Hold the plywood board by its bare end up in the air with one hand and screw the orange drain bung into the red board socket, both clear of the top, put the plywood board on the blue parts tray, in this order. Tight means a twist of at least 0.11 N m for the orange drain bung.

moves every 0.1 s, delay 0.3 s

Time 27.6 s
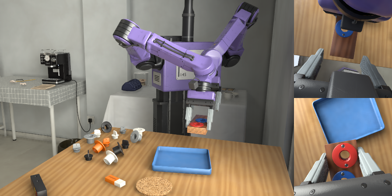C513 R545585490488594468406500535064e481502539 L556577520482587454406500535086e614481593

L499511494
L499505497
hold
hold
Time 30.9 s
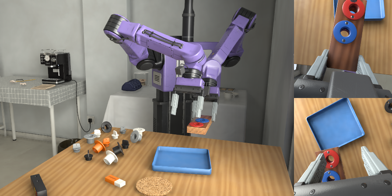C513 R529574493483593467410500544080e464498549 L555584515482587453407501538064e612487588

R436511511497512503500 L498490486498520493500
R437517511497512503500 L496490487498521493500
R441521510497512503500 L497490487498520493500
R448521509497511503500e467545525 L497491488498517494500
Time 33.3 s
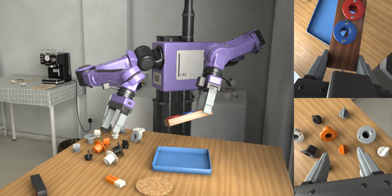C513 R465591505461586469437500578038e430551584 L550572497475592470483527595064e619511576

hold
R500501499
R499503498
R497508497
R494513495
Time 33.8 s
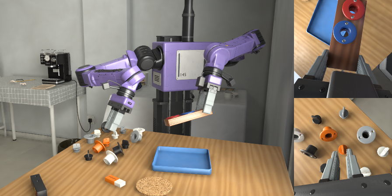C513 R465591505461587469437500578019e430551584 L550572497475592470483527595064e619511576

R492516494
R492517493
R493515494
R495511496
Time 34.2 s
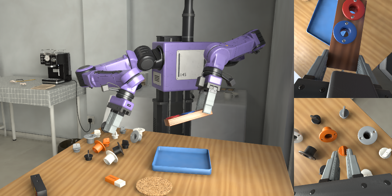C513 R464595504461587469437500578019e430552584 L550572497475592470483527595064e619510576

R497506498
hold
hold
hold
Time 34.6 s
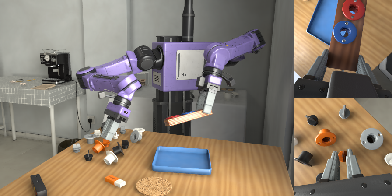C513 R461600502461587469437500578019e430554585 L550572497475592470483527595064e619510576

hold
R500500500500500500481
hold
hold
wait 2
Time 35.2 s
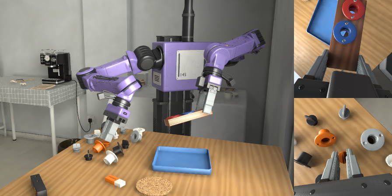C513 R461600502461587469437500578003e430554585 L550572497475592470483527595064e619511576

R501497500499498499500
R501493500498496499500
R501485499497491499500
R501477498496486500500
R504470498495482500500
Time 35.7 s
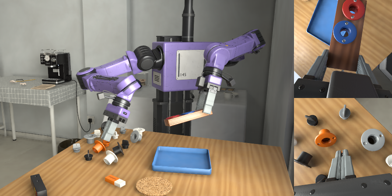C513 R461599502462587467435501576003e430555586 L550572497475592470483527595064e619511576

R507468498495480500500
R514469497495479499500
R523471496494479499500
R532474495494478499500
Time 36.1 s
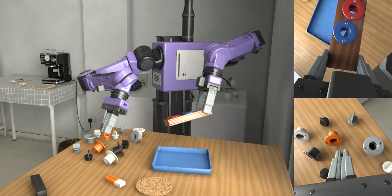C513 R463590501471585455421505562004e430558592 L550572497475592470483527595064e619511576

R537476495494478499500
R540476495494478499500e503504492
R541477496494478499500
R541477496494478498500
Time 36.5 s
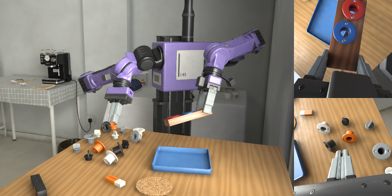C513 R472580499485581444408509538003e431560593 L550572497475592470483527595064e619511576

R541477496494478498500e499491489
R541477496494478498500e497485488
R541477497494478499500e496477486
R542479497494478498500e497477486
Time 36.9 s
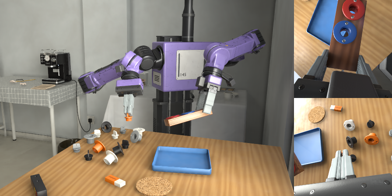C513 R487572497502577436401512511003e431559589 L550572497475592470483527595064e619510576

R543483498494478498500e497476487
R544489498494478498500e498477487
R544494498494478498500e500477486
R541499498495478498500e500479488
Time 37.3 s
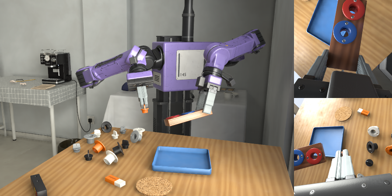C513 R502564495521572434402512483003e430550584 L550572497475592470483527595064e619510576

R536503499495479498500e501482490
R526505499495483499500
R516505499496487499500
R508503499498492499500
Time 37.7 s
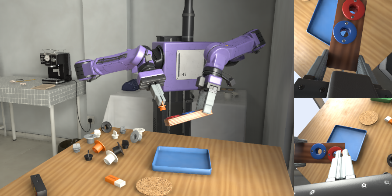C513 R517563494539567437411512457003e429542579 L550572497475592470483527595064e619510576

hold
R501501500
hold
hold
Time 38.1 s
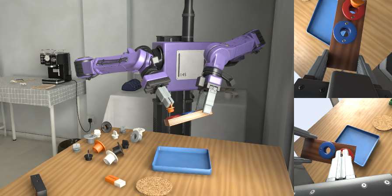C513 R521564494547565440417511446003e430540578 L550572497475592470483527595064e619510576

hold
R501502500
R501504500
R502507499
R502508498
R502508498500500501500
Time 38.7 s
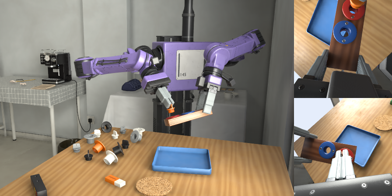C513 R521565494547565440417511446003e430540578 L550572497475592470483527595064e619510576

R502507499
R502505499
R501503499500501500500
R501502500501504499500
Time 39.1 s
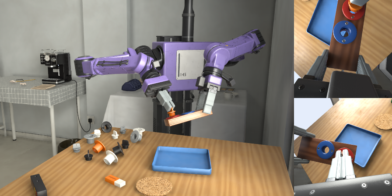C513 R522568493547565440417510446003e430539577 L550572497475592470483527595064e619510576

R500501500503509498500
R500500500504515497500
R499500500505519496500
R499500500506520495500
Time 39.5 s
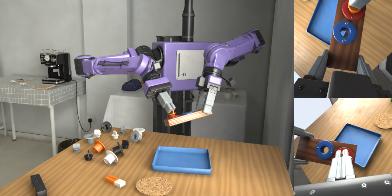C513 R522569493545565439414512450003e430537576 L550573497475592470483527595064e619511576

R499500500506521495500
R499500500506521495500
R500500500506521495500
R500500500506521495500
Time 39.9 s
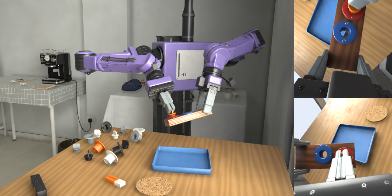C513 R522569493533567434406520473003e432531572 L550572497475592470483527595064e618510576

R499500500506521495500
R499500500506521495500
R499501500506520495500
R500501500505518496500
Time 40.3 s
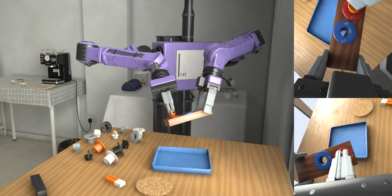C513 R522569493519571432404527500003e436520566 L550572497475592470483527595064e619510576

R500500501504514497500
R500500501503509498500
hold
hold
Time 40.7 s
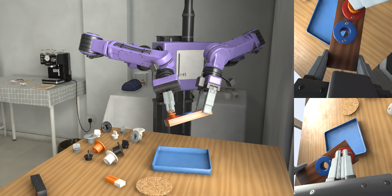C513 R521569492508574433408531524003e441513561 L550572497475592469483527595064e619510576

hold
hold
R500500500500500500533
hold
hold
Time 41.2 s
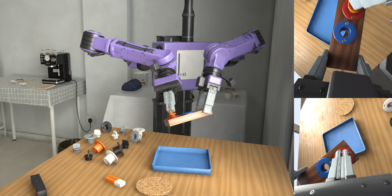C513 R521570493506575434409532527003e442512561 L550573497475592470483527595064e618511576

hold
hold
R501500501503499500500
R501500501507498499500
